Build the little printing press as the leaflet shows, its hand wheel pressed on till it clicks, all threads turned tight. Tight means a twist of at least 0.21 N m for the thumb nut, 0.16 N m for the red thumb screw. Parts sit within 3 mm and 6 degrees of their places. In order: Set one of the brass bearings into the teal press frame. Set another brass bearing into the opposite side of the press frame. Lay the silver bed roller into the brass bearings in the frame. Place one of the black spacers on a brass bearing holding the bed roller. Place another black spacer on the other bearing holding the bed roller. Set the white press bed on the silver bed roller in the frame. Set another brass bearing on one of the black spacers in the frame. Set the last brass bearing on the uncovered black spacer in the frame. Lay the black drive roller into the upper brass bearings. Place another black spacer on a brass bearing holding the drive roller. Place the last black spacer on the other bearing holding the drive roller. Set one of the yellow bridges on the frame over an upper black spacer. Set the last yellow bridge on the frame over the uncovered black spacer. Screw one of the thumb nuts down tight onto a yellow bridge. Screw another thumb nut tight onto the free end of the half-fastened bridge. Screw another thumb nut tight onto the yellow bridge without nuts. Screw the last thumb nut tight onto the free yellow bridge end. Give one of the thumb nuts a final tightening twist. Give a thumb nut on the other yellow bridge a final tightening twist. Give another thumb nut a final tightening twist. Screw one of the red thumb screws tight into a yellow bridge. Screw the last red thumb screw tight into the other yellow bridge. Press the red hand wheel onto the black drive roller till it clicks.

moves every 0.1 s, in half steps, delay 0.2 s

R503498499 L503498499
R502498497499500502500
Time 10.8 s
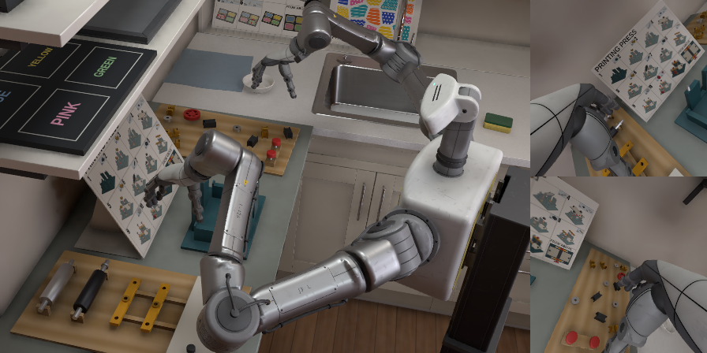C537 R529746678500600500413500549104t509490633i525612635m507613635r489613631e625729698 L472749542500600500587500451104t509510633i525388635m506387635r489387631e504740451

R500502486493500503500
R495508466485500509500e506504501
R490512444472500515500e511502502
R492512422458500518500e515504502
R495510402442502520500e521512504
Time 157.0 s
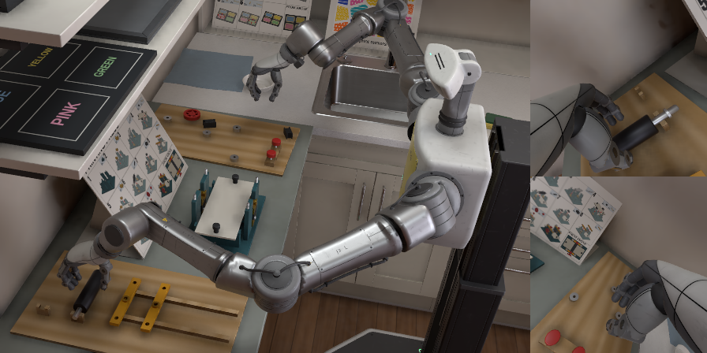C537 R522759689500600500402500519028t515528634i524573635m507573635r489573631e619712741 L421797526500600500598500478052t513483634i525416636m507415635r489415632e529759493

L503512499
hold
hold
L503498499t501496500i500502500m500502500r500502500
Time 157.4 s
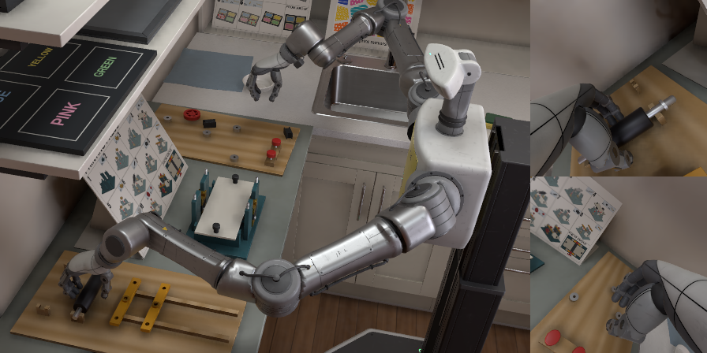C537 R522759689500600500402500519028t515528634i524573635m507573635r489573631e619712741 L421803526500600500598500478052t513483634i525416636m507415635r489415632e529762494

Lt501493500i500505500m500505500r500505500
Li500505500m500505500r500505500
Lt501495500i500505500m500505500r500505500
Lt501496500i500505500m500505500r500505500
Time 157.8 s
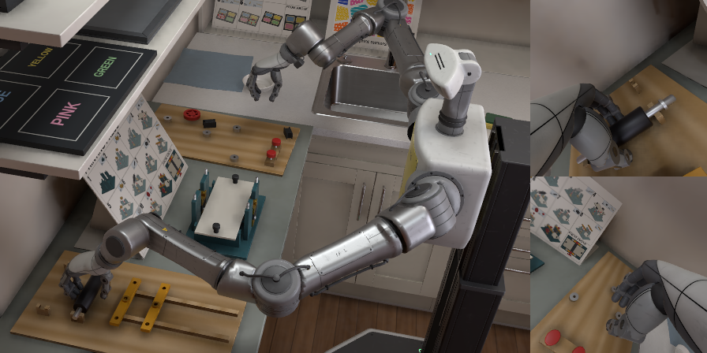C537 R522759689500600500402500519028t515528634i524573635m507573635r489573631e619712741 L421803526500600500598500478046t514480634i525418636m507417635r489417632e530762494

Lt501496500i500506500m500505500r500505500
Lt501496500i500506500m500505500r500505500
Lt501496500i500503500m500505500r500506500
Lt500493498i500505498m500502499r500502499
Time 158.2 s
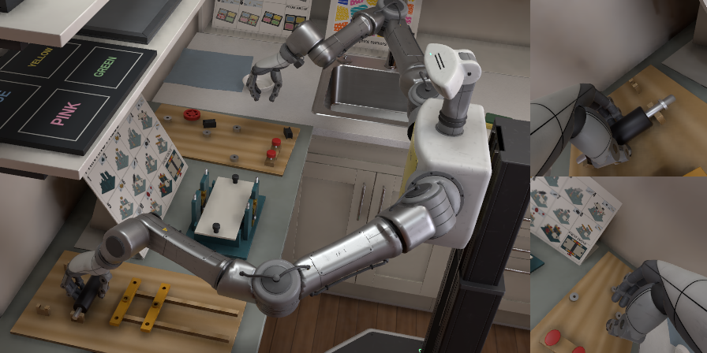C537 R522759689500600500402500519028t515528634i524573635m507573635r489573631e619712741 L421803526500600500598500478035t514474634i525424636m507423635r489423632e530762494

Lt502476492i499514495m500506497r500505499
Lt505461483i498522492m499511495r500507498
Lt505457480i497525491m499512495
Lt505458481i497525491m499513496r500508498
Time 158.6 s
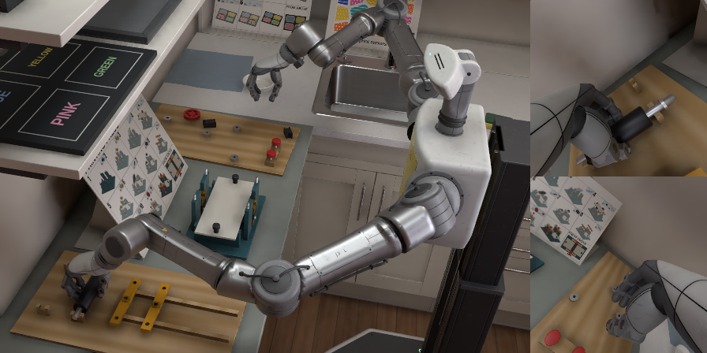C537 R522759689500600500402500519028t515528634i524573635m507573635r489573631e619712741 L420804526500600500598500478028t515471634i525427635m507426635r489426632e530762494

Lt505459481
Lt505459481
Lt505459481
Lt505459481
Lt505459481
Lt504459481
L504492500t504459481
L504490500t504459481
Lt504459481
Lt504459481
Lt504459481
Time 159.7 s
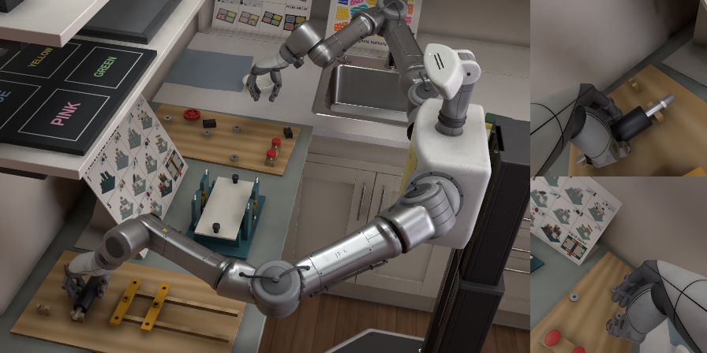C537 R522759689500600500402500519028t515528634i524573635m507573635r489573631e619712741 L420804526500600500598500478027t515470634i525428635m506427635r488426632e530762494

L504490500t504459481
L504484500t504459481r500508497
L504470500t504459481
L508444503t504459481e490470501
L514414509500502500500t504459481m500512495
L526392523500508500500t504458481r501507498
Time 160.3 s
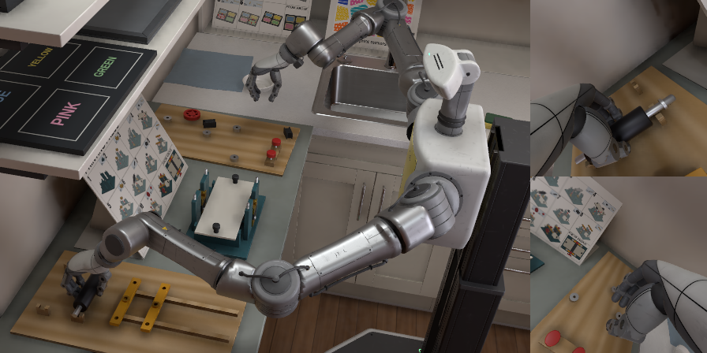C537 R522759689500600500402500519028t515528634i524573635m507573635r489573631e619712741 L420802526500600500598500478027t515470634i525428635m506427635r488426631e530762493

L549398545500518500500t504459481
L570420565500530500500t504459481r500507498
L581442574498540499500t504459481
L585454579500548500500t504459481
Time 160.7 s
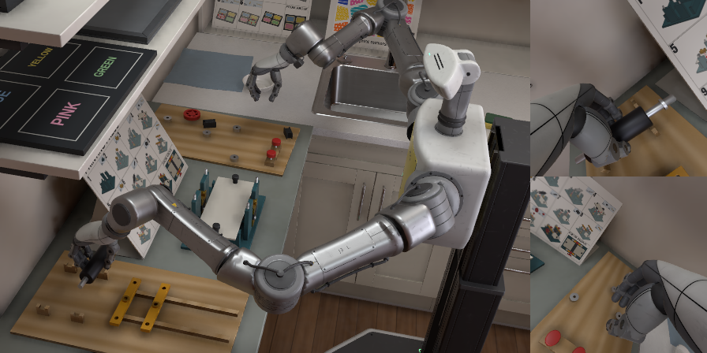C537 R522759689500600500402500519028t515528634i524573635m507573635r489573631e619712741 L428783533500600500595500469027t515470634i525428635m506427635r489426631e530754489

L587460583501552498500t504459481
L587466580501552498500t504459481e498490499
L587470580501554498500t503459481e494488506
L587472580501554498500t503459481e491496514
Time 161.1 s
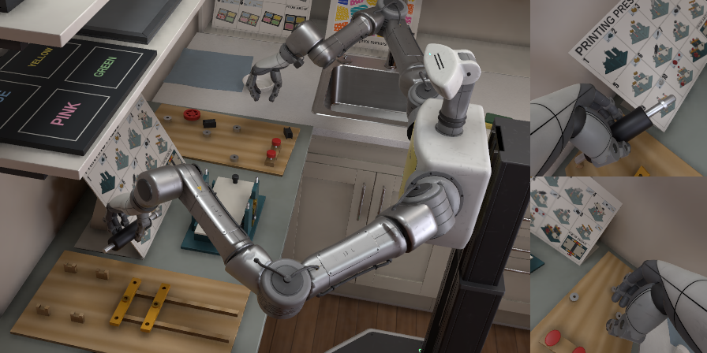C537 R522759689500600500402500519028t515528634i524573635m507573635r489573631e619712741 L445775549499600499579500439027t515470634i525428635m506427635r489426631e532753484

L587474583502554497500t503458481e486496522
L587478583502554497500t503459481
L585476582501556498500t503459481
L588478581501556498500t503459481
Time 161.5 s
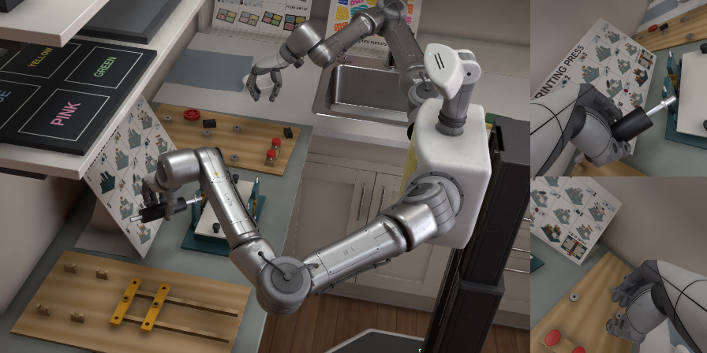C537 R522759689500600500402500519028t515528634i524573635m507573635r489573631e619712741 L463771567499600500550500413026t515470634i525428635m506427635r489426631e532751485

L587482583501554498500t503458481
L589486584501552498500t503458481
L589492584501548498500t503459481
L583500578501542498500t503459480
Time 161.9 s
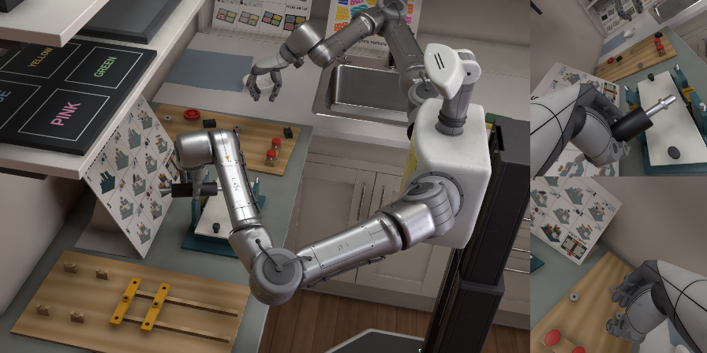C537 R522759689500600500402500519028t515528634i524573635m507573635r489573631e619712741 L481768584499600499512500401026t515470634i525428635m506428635r489426631e528751492

L571512564501534498500t503458480
L554522546501522498500t503458481
L532522525501510498500t503459481
L514514509t503459481
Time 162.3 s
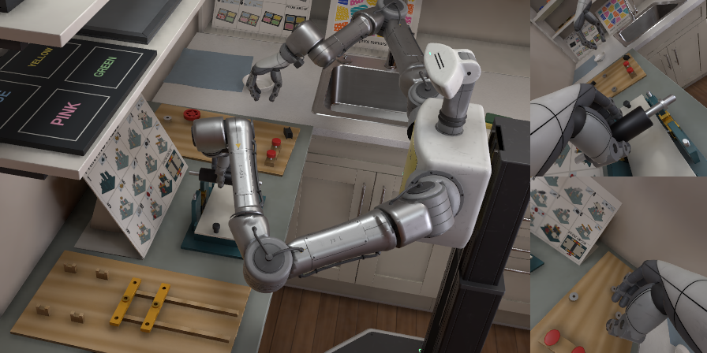C537 R522759690500600500402500519028t515528634i524573635m507573635r489573631e619712741 L495770598500600499486499401026t515470634i525428635m506427635r489426631e524754502

L504504500t503459481
Lt503459481
Lt503459481
L504492498t503459481
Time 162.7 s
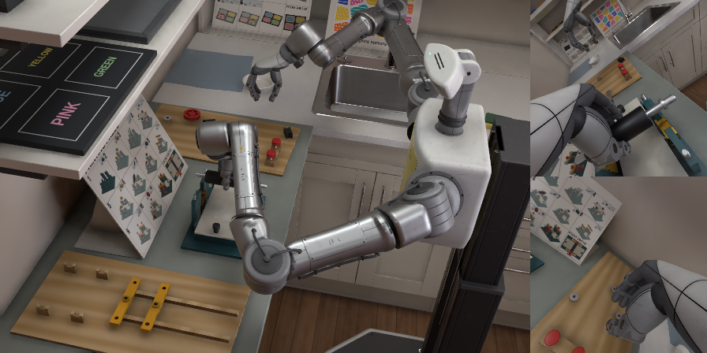C537 R522759689500600500402500519028t515528634i524573635m507573635r489573631e619712741 L499775602500600500481500402026t515470634i525428635m506428635r489426631e524757504

Lt503459481
Lt503459481
L502494497t502459481
L502496497t502459481
Lt502459481
Lt502459481
Lt502459481
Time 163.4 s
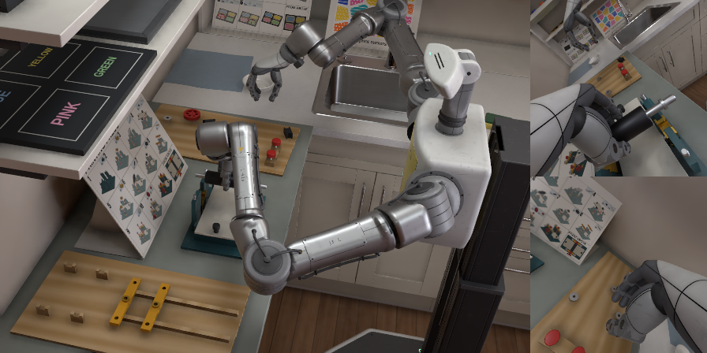C537 R522759690500600500402500519028t515528634i524573635m507573635r489573631e619712741 L499775602500600500481500402027t515470634i525428635m506427635r489426631e524757504

Lt502459481
L502498497t502459481
L502508497t502459481
L502522497501502498500t502459481
L502536497t502459481
L499542497t502459481
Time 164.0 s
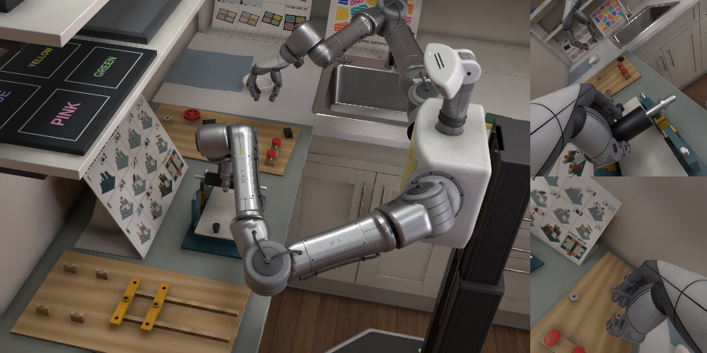C537 R522759690500600500402500519028t515528634i524573635m507573635r489573631e619712741 L499777602500600500481500402027t515470634i525428635m506428635r489426631e524758504

L501540498t502459481
L504532498t502459481
L504524498t502459481
L504514498t502459481
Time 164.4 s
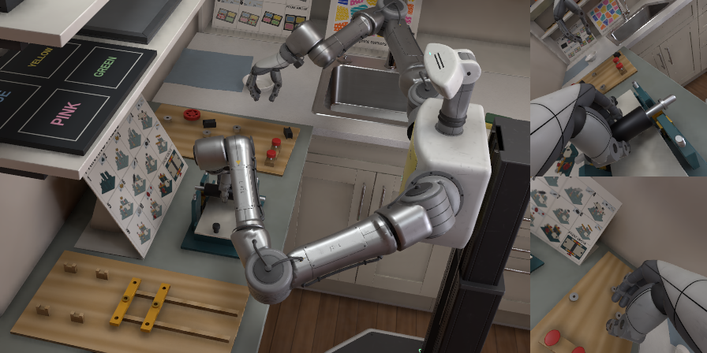C537 R522759690500600500402500519028t515528634i524573635m507573635r489573631e619712741 L498787601502600500480500402027t515470634i525428635m506428635r489426631e526764503

L503506499t501460483i497524492m500511496
L503506499t500480494i498512497m500505498r500503499
Lt500501500i500500499m499500500r500500501
L502496497i500499500m500499500r500499500
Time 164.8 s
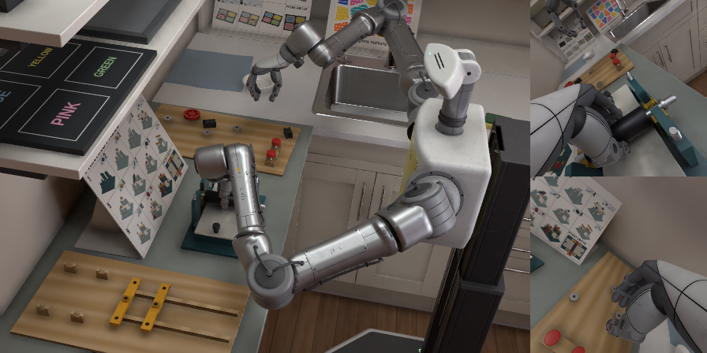C537 R522759690500600500402500519028t515528634i524573635m507573635r489573631e619712741 L499792602501600500480500402027t515470634i525428635m506427635r489426631e527767503

hold
Lt500499500i500499500m500499500r500499499
Lt500500499i500499500m500499500r500498500
Lt499504500i500495500m500495500r500494500
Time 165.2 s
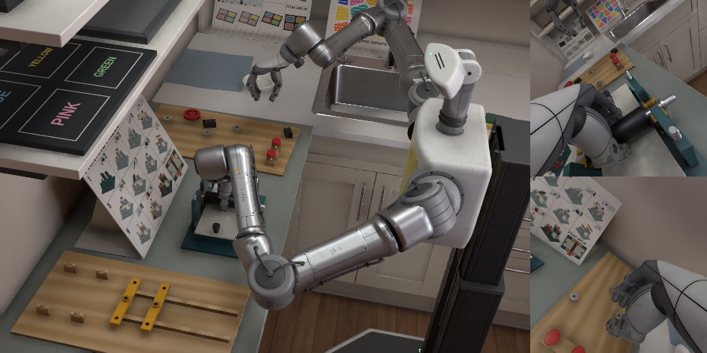C537 R523759690500600500402500519028t515528634i524573635m507573635r489573631e619712741 L499792602501600500480500402032t515473634i525426635m506425635r488425631e527767503

Lt498509500i500491500m500492500r500492500
Lm500493500
Lt499504500i500497500m500497500r500498500
Li500501500
Lt500499500
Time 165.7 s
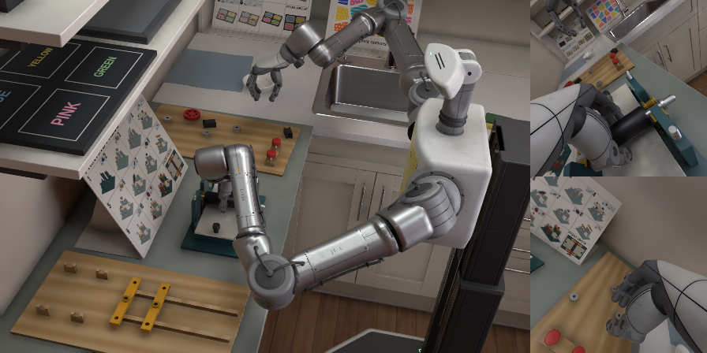C537 R523759690500600500402500519028t515528634i524573635m507573635r489573631e619712741 L498792601501600500480500402047t513481634i525417635m506418635r488417631e527767503

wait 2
R491500506500506500500t500498500i500502500m500502500r500502500 L503484499
R478504517500514500500 L503464499
R458512530500528500500 L501434498
R441520541502542501500 L500410496
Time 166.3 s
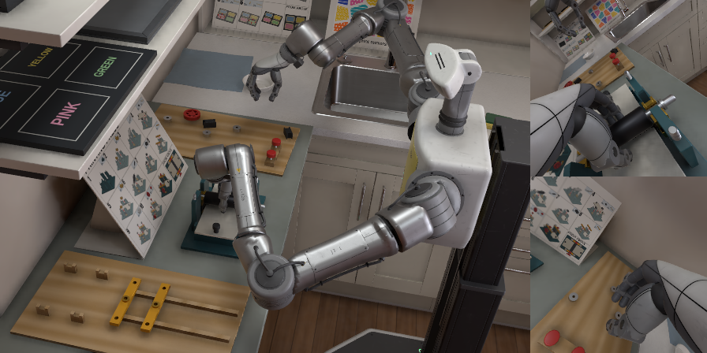C537 R522759690500600500402500519029t515528634i524573635m507573635r489573631e618712741 L499792601501600500480500402047t513481634i525418635m506417635r488417631e527767503

R432526547502552501500 L500396486500496500500
R428528551502558501500e418520477 L499392468500490500500
R428530551502562501500 L495410436500478500500
R429530550503564502500 L491436409500464500500
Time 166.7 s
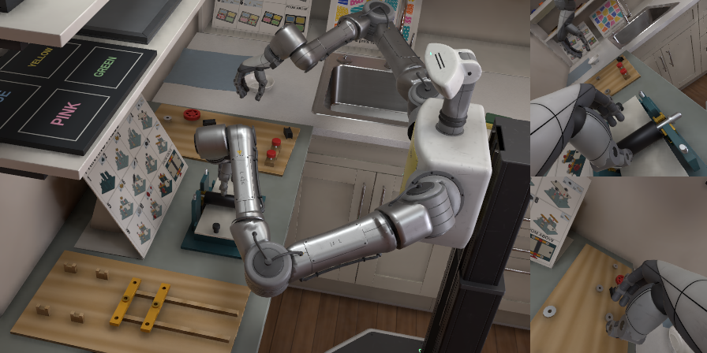C537 R510764699500600499412501547032t515526634i524575635m507575635r489575631e607716739 L498774601501600500481500402047t513481634i525418635m506417635r488417631e524757503

R429534550504564500500 L489458394500452500500
R429538550504562500500 L487470393498446499500e549474408
R429546552503558502500 L488478395498444499500e554472411
R435556551503552502500 L488482398500442500500
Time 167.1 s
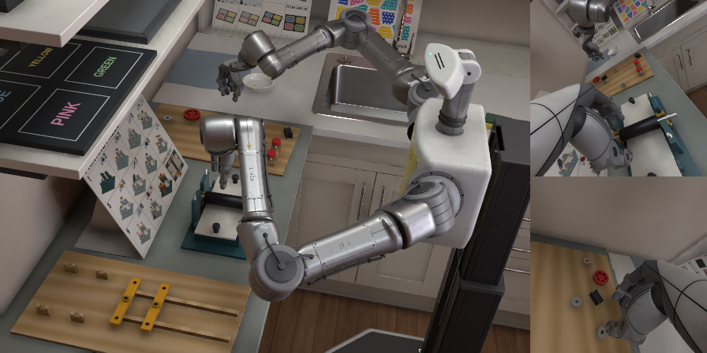C537 R494771710501600499442501582032t515526634i524575635m507575635r489575631e589721732 L496759584500600500506500400047t513480634i525418635m506417635r488417631e529748488

R449562539503536502500 L490484399500442500500
R468560525503520502500 L490486399500442500500
R487548513e478524482 L490488399500442500500
R497530505501502503500 L490488399497442501500
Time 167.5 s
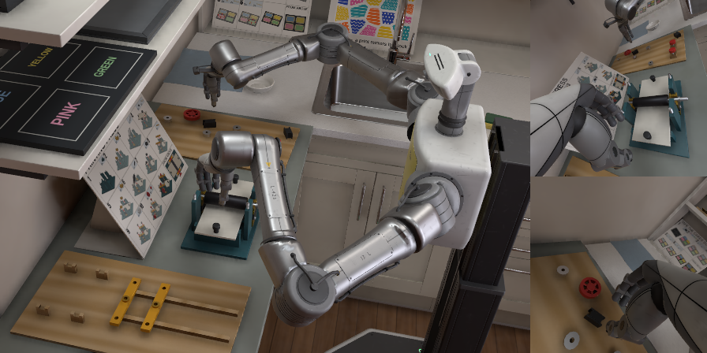C537 R480783720501600499475501597032t515526634i524575635m507575635r489575631e573729722 L493755561500600501548500412047t513480634i525418635m506417635r488417631e543742469

R502512501 L489492397497442501500
L488494395499442502500
L488500395500444500500
R502498501 L487504400498450499500
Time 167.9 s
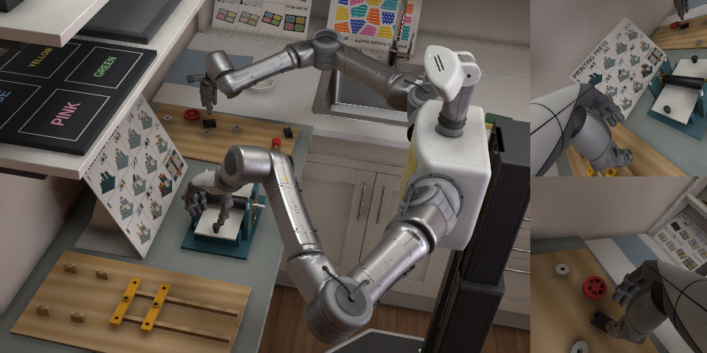C537 R478790722500600499479501598032t515526634i524575635m507575635r489575631e571733720 L491753539500600501581500441047t513480634i525418635m506417635r488417631e558736456

L489514413497460501500
L491524431497472501500
L498526458498486499500
L500522481
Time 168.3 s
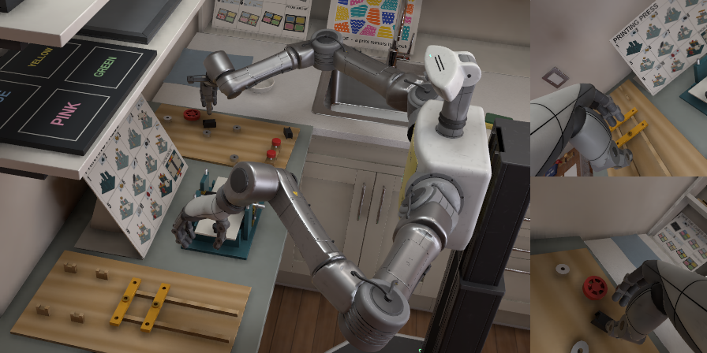C537 R478791722500600500479500598032t515526634i524575635m507575635r489575631e571733720 L488754518500600501597501474047t513481634i525418635m506417635r488417631e571730448

L503512495499498502500
hold
hold
hold
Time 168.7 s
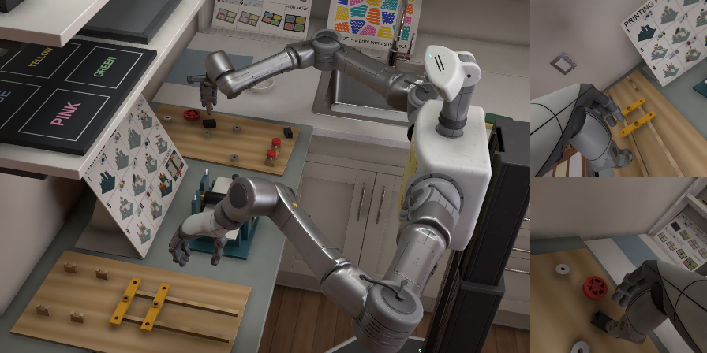C537 R477791722500600500479500598032t515526634i524575635m507575635r489575631e571733720 L487759512500600500598500481047t513481634i525418635m506417635r488417631e576728447

L502498501
hold
R502504501 Le491500504
R502514501
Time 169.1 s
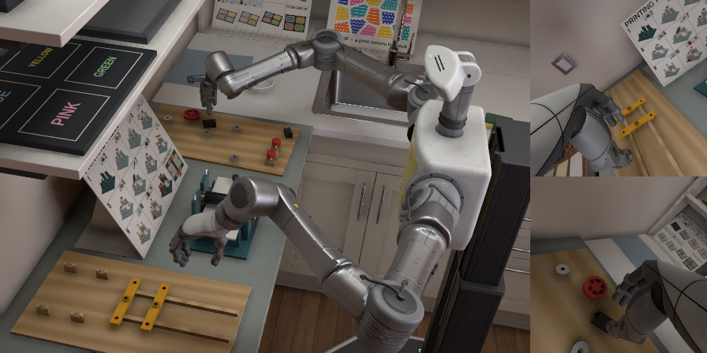C537 R477791722500600500479500598032t515526634i524575635m507575635r489575631e571733720 L487759512500600500598501481047t513481634i525418635m506417635r488417631e576728447

R500528500502500501500
R500544500
R500548500
R503542499
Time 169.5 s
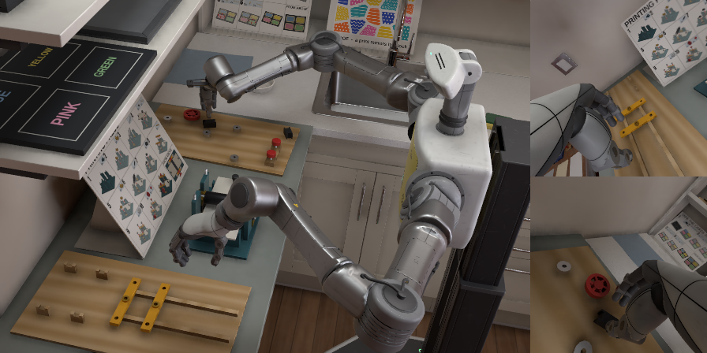C537 R477795722500600500479500598032t515526634i524575635m507575635r489575631e570734719 L487759512499600500598501481047t513481634i525418635m506417635r488417631e576727446

R504530500
R504518500
R502508501
hold
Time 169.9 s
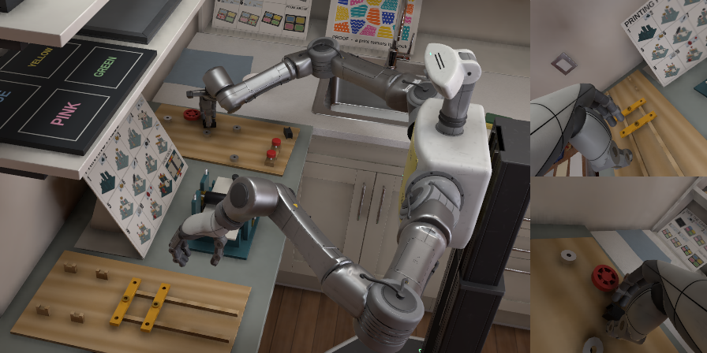C537 R477803722500600500479500598032t515526634i524575635m507575635r489575631e570739719 L487759512499600500598501481047t513481634i525418635m506417635r488417631e576727446

hold
Rt500502500i500499500m500498500r500499500
R504498500t501505500i500496500m500495500r500496500
Rm500495500
Rt501504500i500496500m500495500r500496500
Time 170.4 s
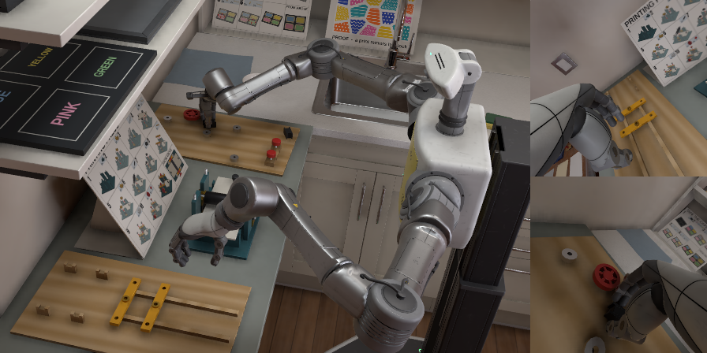C537 R477804722500600500479500598032t515527634i524575635m507574635r489575631e570740719 L487759512500600500598501481047t513481634i525418635m506417635r488417631e576727446

Rt501504500i500496500m500495500r500496500
Ri500496500m500495500r500496500
Rt500499500i500496500m500499500r500496500
Ri500495500r500496500
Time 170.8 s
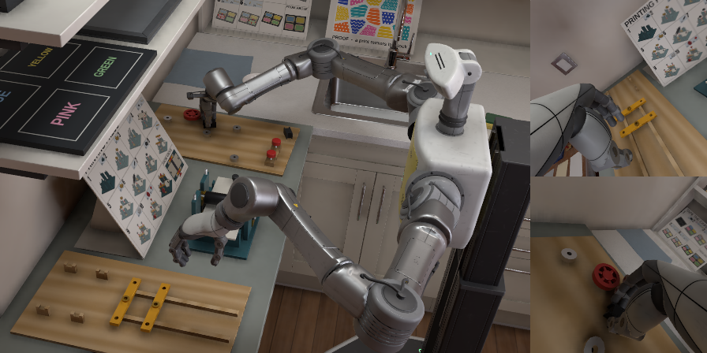C537 R477804722500600500479500598020t516532634i524569635m507568636r489570631e570740719 L487759512499600500598501481047t513481634i525418635m506417635r488417631e576727446

Rt501511497i500496498m499496498r500495500
Rt502523493i499492497m499493497
Rt503531489i498488495m499491497r500497499
Rt503528489i498487495r500495498
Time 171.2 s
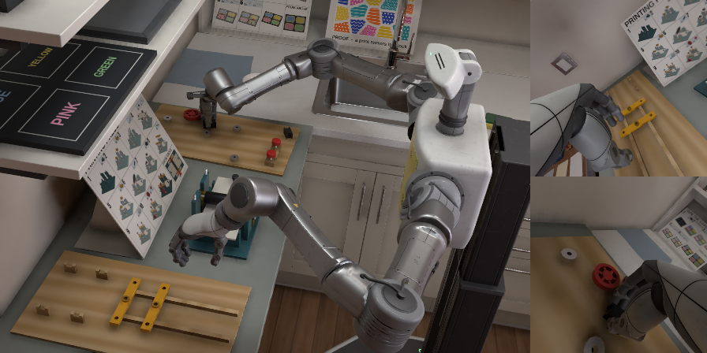C537 R477804722500600500479500598019t515531634i525566635m507566635r489565631e570740719 L487759512499600500598501481047t513481634i525418635m506417635r488417631e576727446

Rt503527490i499486495
Rt502527490m500491496
Rt502526490
R502496501t502527490i498486495
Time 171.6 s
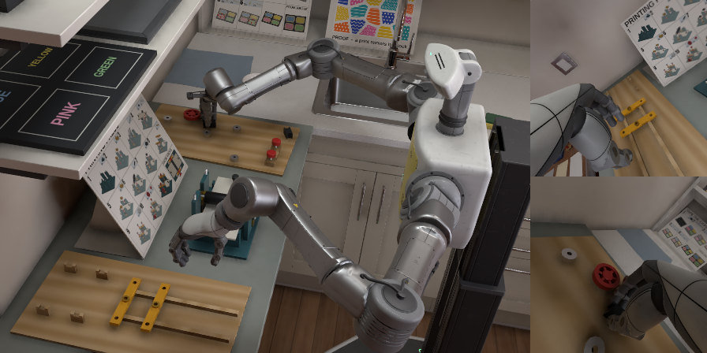C537 R477804722500600500479500598016t516535634i524567635m506566635r489564631e570740719 L487759512499600500598501481047t513481634i525418635m506417635r488417631e576727446

R502484501t502527489
R503466499t502527489e495480497
R504438493t502527490e498464496
R504414482500498500500t502527490
